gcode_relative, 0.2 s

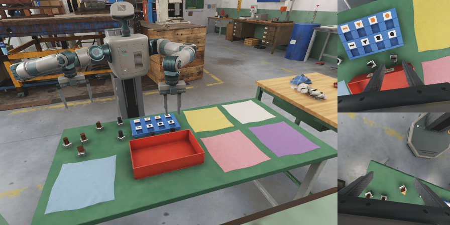R 350 -433 158, 0 0 -100, 0 100 0, 128. L 730 -21 153, -1 0 -100, 35 94 0, 54. Base. Camera 1463 -445 653, -76 41 -51, 49 87 -3

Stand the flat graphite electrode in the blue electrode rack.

T2 G91 G1 X2.3 Y-1.7 Z-22.8 A-0.3 B-0.3 C-1.2 S50.6
